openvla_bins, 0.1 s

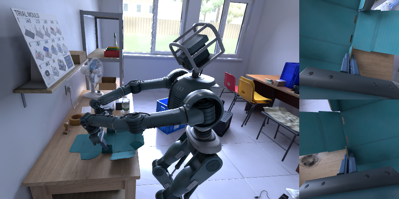R -271 200 1199, 40 83 39, 9 39 -92, 3. L -254 282 1007, 39 83 39, 10 38 -92, 3. Base. Camera 703, 6 -92 -38

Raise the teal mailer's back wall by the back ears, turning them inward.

127 128 126 128 123 139 9 127 128 125 127 123 139 8 128 128 128
